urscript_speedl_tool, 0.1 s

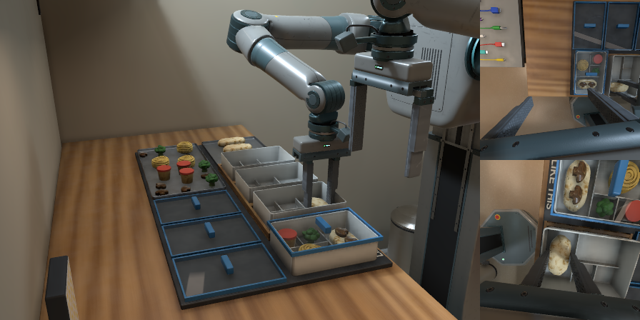R 184 510 1050, -1 100 0, -96 -1 -29, 49. L 237 284 760, 0 100 0, -44 0 90, 128. Base. Camera 1399, -1 35 93, 100 2 0

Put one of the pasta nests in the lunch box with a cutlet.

speedl(in_tool([0.001, -0.001, -0.039, 0.00, 0.00, 0.00]), a=5) # right
rq_move(157) # right
speedl(in_tool([0.000, 0.000, 0.000, 0.00, 0.00, 0.00]), a=5) # left
rq_move(0) # left
set_base([0.000, 0.000, 0.00])
